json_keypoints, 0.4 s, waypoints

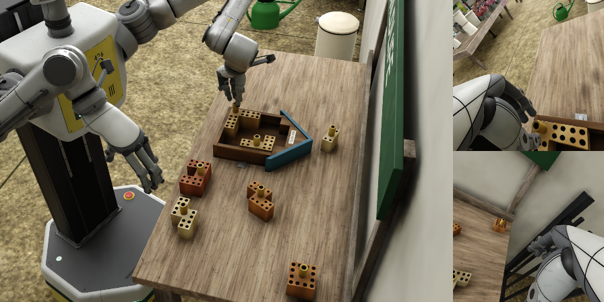R 515 -225 312, 0 0 -100, 100 0 0, 104, tips 9 -10 133, 25 112 135, 7 113 135, -11 113 131. L 410 288 109, 11 -6 -99, 84 -52 13, 26, tips 15 -29 135, 26 -72 135, 7 -71 135, -11 -45 64. Camera 1049 -650 994, -42 58 -70, 82 58 -1
{"right": {"points": [515.1, -224.5, 431.7, 453.0, -224.6, 311.8, 576.7, -224.5, 311.6], "thumb": [8.8, -9.9, 133.1], "index": [24.9, 112.2, 134.9], "middle": [6.5, 112.7, 135.3], "ring": [-11.4, 113.1, 131.3]}, "left": {"points": [396.3, 294.7, 228.0, 429.5, 276.1, 111.9, 390.6, 300.0, 106.1], "thumb": [15.0, -29.2, 134.6], "index": [25.6, -72.1, 135.5], "middle": [6.5, -70.7, 135.3], "ring": [-10.8, -44.7, 64.4]}}

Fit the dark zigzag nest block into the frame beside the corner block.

{"right": {"points": [515.6, -225.3, 431.4, 453.6, -225.3, 311.5, 577.3, -225.2, 311.3]}, "left": {"points": [511.0, 183.4, 234.0, 542.2, 180.0, 115.8, 496.2, 186.9, 112.7], "thumb": [14.8, -28.7, 134.4], "index": [25.6, -72.0, 135.5], "middle": [6.5, -71.6, 135.4], "ring": [-10.8, -43.4, 71.3]}}
